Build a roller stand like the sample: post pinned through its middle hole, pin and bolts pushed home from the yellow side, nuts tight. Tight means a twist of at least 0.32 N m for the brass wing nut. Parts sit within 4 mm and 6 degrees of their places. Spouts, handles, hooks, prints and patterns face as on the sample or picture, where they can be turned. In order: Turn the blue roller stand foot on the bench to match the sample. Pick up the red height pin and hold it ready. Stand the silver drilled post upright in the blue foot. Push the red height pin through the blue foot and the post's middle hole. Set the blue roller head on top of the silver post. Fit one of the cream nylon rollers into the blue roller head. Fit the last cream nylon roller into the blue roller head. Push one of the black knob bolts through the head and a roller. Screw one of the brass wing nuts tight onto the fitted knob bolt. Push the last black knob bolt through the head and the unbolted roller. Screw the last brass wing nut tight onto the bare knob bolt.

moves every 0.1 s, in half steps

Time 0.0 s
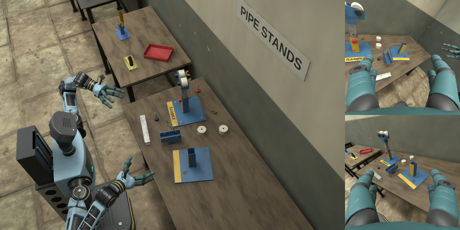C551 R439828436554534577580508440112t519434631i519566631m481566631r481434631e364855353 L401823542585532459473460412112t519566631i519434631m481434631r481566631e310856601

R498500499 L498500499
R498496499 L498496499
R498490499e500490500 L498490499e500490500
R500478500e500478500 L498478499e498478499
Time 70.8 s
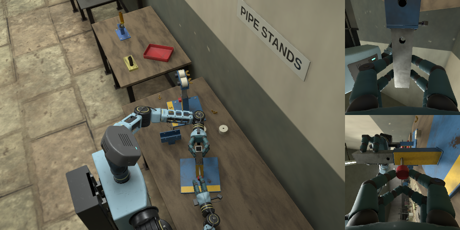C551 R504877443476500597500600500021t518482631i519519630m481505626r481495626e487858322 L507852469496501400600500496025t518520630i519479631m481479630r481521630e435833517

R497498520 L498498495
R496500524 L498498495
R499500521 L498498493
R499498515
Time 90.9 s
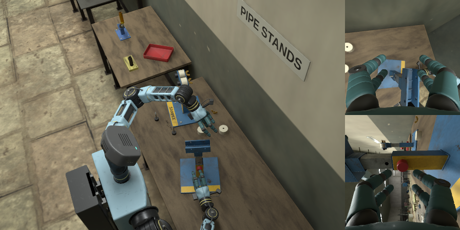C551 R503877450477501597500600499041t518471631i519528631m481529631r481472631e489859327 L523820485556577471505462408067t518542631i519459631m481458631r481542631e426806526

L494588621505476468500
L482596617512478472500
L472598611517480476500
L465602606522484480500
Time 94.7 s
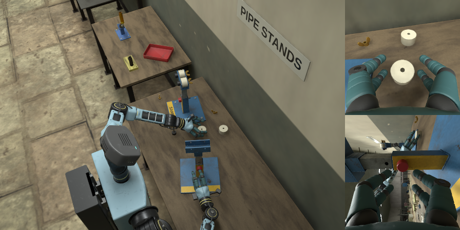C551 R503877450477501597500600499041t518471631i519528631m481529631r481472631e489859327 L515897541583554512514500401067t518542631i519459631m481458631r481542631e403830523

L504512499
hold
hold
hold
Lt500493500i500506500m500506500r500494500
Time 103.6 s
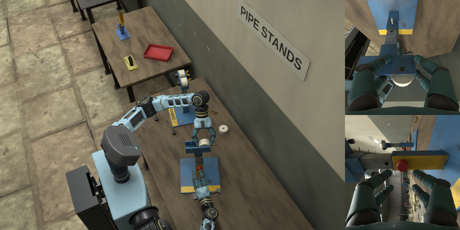C551 R503877450477501597500600499041t518471631i519528631m481529631r481472631e489859327 L514834472504585447600495500045t518530631i519469631m481469631r481531631e444816518

L497500497500500500500i500489499m500520494r500479494
Li500488499m500518495r500480494
Li500490499m500517495r500482494
Li500493500m500516496r500483495
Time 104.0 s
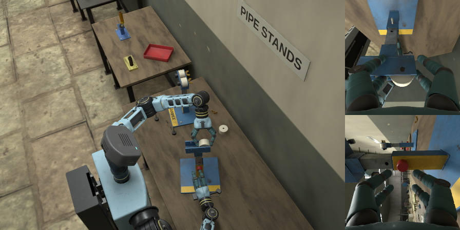C551 R503877450477501597500600499041t518471631i519528631m481529631r481472631e489859327 L514834472504585447600495499063t518538631i519459630m481468631r481531630e443816518

Li500496500m500516496r500485496
Li500498500m500515497r500486497
Li500500501m500513497r500487497
Li500501500m500512497r500488497
Li500502500m500511498r500489498
Li500503500m500510498r500491498
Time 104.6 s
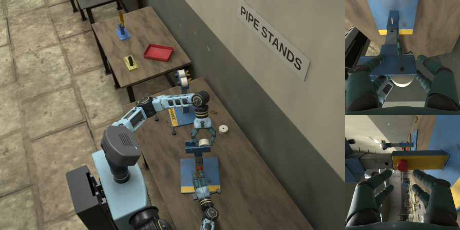C551 R503877450477501597500600499041t518471631i519528631m481529631r481472631e489859327 L514834472504585447600495500065t518538631i519457631m481468631r481532630e443816518

Li500504500m500509498r500492499
Li500504500m500508499r500493499
Li500505500m500507499r500494499
Lm500505499r500495499
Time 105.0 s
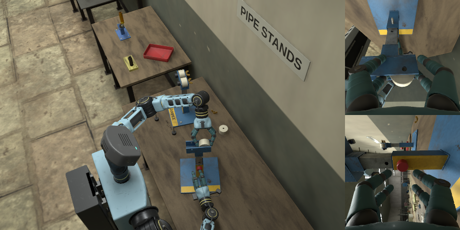C551 R503877450477501597500600499041t518471631i519528631m481529631r481472631e489859327 L514834472504585447600495500062t518538631i519460631m481468630r481533630e443816518

Li500504501m500504500r500496500
Lm500503500r500497500
Lm500502500r500497500
Lm500501500r500498500
L498494499t500504500i500498500m500496500r500503500
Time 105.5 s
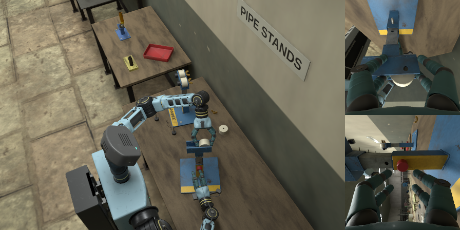C551 R503877450477501597500600499041t518471631i519528631m481529631r481472631e489859327 L514834472504585447600496500060t518538631i519462632m481467631r481534631e443816518

L497482501i500497500m500494500r500504501
L496462505m500493500r500505501
L496438511501500498500i500497499m500494500r500505500
L496422522503504492500r500504499
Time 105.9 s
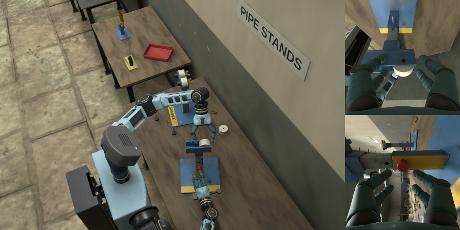C551 R503877450477501597500600499041t518471631i519528631m481529631r481472631e489859327 L514827473504585447600495500066t518542631i519459631m481460631r481539631e444814518

L500416542507510479500m500497500
L507432566514518465500r500502500
L514468594522528450500
L520510613529534442500
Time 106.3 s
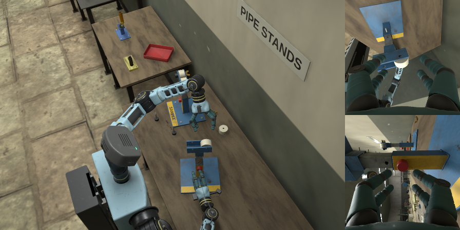C551 R503877450477501597500600499041t518471631i519528631m481529631r481472631e489859327 L516817485517587453596474486067t518542631i519458631m481458631r481542631e443808520

L526548619536538439500
L527574616543540437500
L529588610548540436500
L528596601553540438500
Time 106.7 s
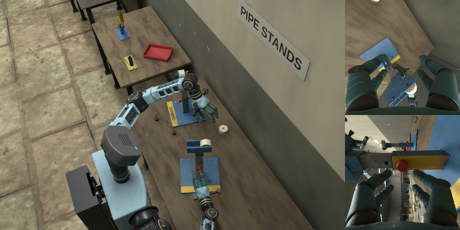C551 R503877450477501597500600499041t518471631i519528631m481529631r481472631e489859327 L522829506540586467574449457067t518542631i519458631m481458631r481542631e432813524

L528600595559540440500
L530604589562538443500
L532610585567536447500
L533614581570534450500
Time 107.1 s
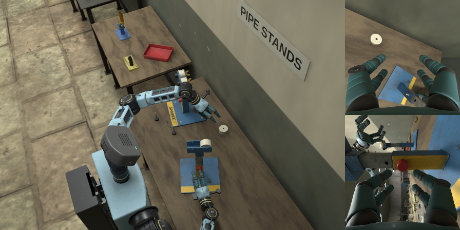C551 R503877450477501597500600499041t518471631i519528631m481529631r481472631e489859327 L528847522561578486544451424067t518542631i519458631m481458631r481542631e421819526

L534620578571532455500
L536626572571528459500
L539630564571524466500
L542630551566518470500
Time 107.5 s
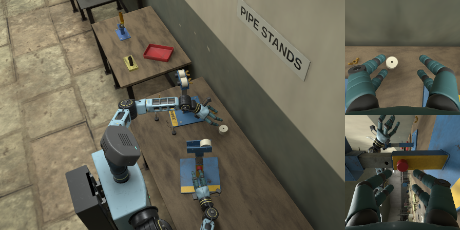C551 R503877450477501597500600499041t518471631i519528631m481529631r481472631e489859327 L535868535577564503521480404067t518542631i519458631m481458631r481542631e417827524

L542626536555514477500
L537610521539510484500
L528582510
L518550502510502495500
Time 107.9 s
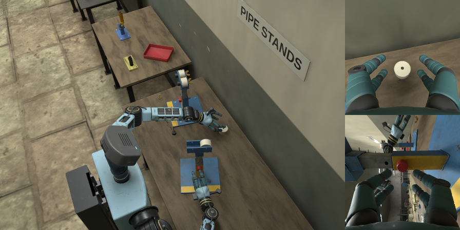C551 R503877450477501597500600499041t518471631i519528631m481529631r481472631e489859327 L542885540582555511514499401067t518542631i519458631m481458631r481542631e423835519

L509524499
L501510496
hold
hold
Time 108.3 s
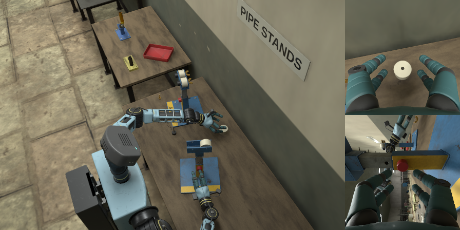C551 R503877450477501597500600499041t518471631i519528631m481529631r481472631e489859327 L543887540583555512514500401067t518542631i519458631m481458631r481542631e424837518

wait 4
L499498496
hold
hold
hold
L503504499
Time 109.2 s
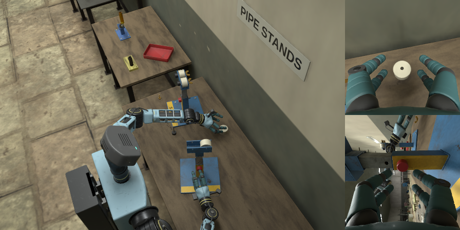C551 R503877450477501597500600499041t518471631i519528631m481529631r481472631e489859327 L543887539583555512514500401067t518542631i519458631m481458631r481542631e425837518

L506512500
L510524501
L514534503
L516538503
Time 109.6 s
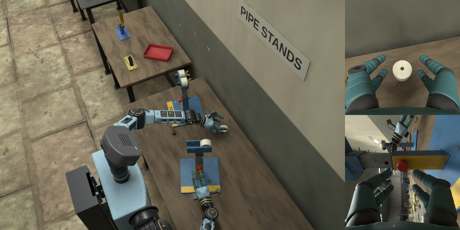C551 R503877450477501597500600499041t518471631i519528631m481529631r481472631e489859327 L545891540583555512514500401067t518542631i519458631m481458631r481542631e428838517

L516540502
L515534501
L511526500
L508518501
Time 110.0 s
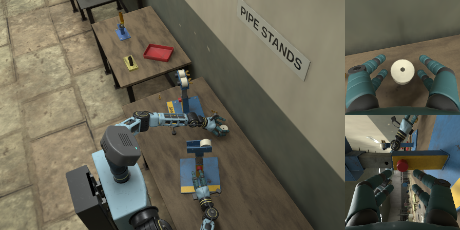C551 R503877450477501597500600499041t518471631i519528631m481529631r481472631e489859327 L547897540583555512514500401067t518542631i519458631m481458631r481542631e433839514

L504512499
hold
hold
hold
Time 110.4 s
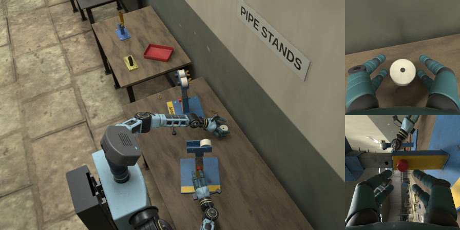C551 R503877450477501597500600499041t518471631i519528631m481529631r481472631e489859327 L548899541583555512514500401067t518542631i519458631m481458631r481542631e435840512

hold
Lt500488500i500512500m500512500r500488500
Lt500496500i500506500m500506500r500494500
Lt500497500r500497500
Lt500495500i500505500m500505500r500495500
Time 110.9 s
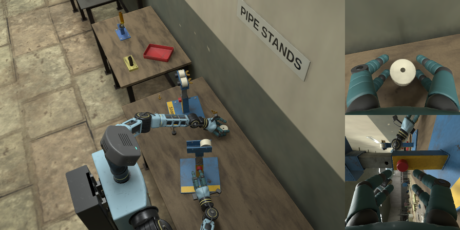C551 R503877450477501597500600499041t518471631i519528631m481529631r481472631e489859327 L548899541583555512514500401055t518536631i519465631m481465631r481536631e435840512

Lt500495500
Lt500495500i500505500m500505500
Li500505499m500506499r500494499
Lt500493499i500511498m500513498r500487498
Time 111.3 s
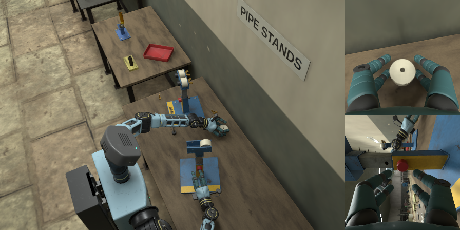C551 R503877450477501597500600499041t518471631i519528631m481529631r481472631e489859327 L548899541583555512514500401046t518531631i519469631m481467631r481533631e435840512

Lt500489497i500518496m500521495r500479495
Lt500492498i500513497m500519496r500481496
Lt500505501i500492502m500503500r500497500
Li500487503r500497500
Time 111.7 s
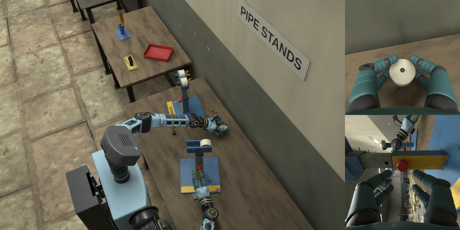C551 R503877450477501597500600499041t518471631i519528631m481529631r481472631e489859327 L548899541583555512514500401025t518523629i519482628m481468631r481532631e435840512

Lr500496500
Lm500505500
Lr500494499
Lm500506499
Lm500507499r500493499
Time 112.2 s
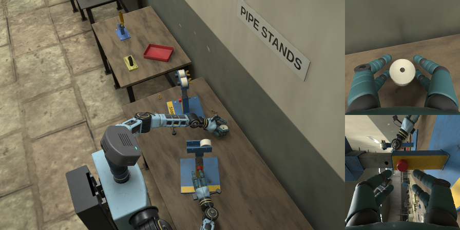C551 R503877450477501597500600499041t518471631i519528631m481529631r481472631e489859327 L548899541583555512514500401043t518529631i519470631m481467632r481533631e435840512

L499488497r500493499
L497474497500498500500m500508499r500492499
L496442494496498499500r500491499
L490414486488496498500m500509499
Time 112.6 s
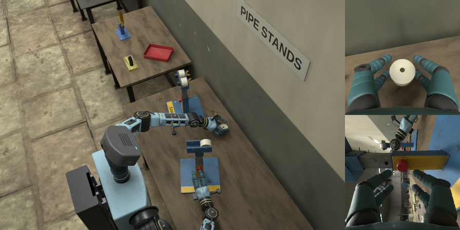C551 R503877450477501597500600499041t518471631i519528631m481529631r481472631e489859327 L548897541583555512515500401043t518529631i519470631m481467631r481533631e433839514

L481388474475494500500
L473374461460490499500m500510498r500490498
L465368449448488499500m500511498
L460370444441486500500r500489498
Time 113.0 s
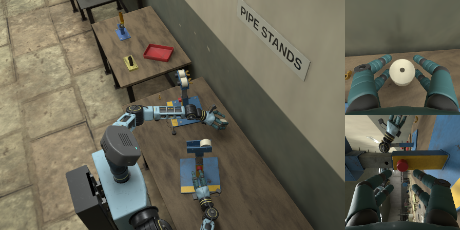C551 R503877450477501597500600499041t518471631i519528631m481529631r481472631e489859327 L545879537583556507520484403043t518529631i519470631m481467631r481532631e424833520

L456372438435486503500m500512498
L454376433432488506500r500489498
L451378428429488509500r500488498
L450382425428490511500m500513498
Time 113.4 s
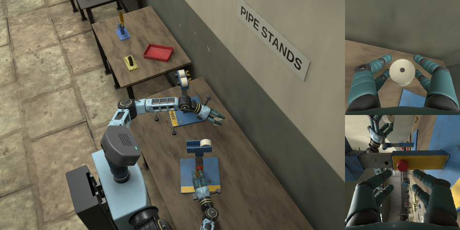C551 R503877450477501597500600499041t518471631i519528631m481529631r481472631e489859327 L537855525581557491529446421043t518529631i519470631m481467631r481532631e415826525

L447384422427490515500r500487498
L444388419428492517500m500514497e473460512
L441392416431494522500e480462510
L439398413433496527500m500515497r500486497e485466507
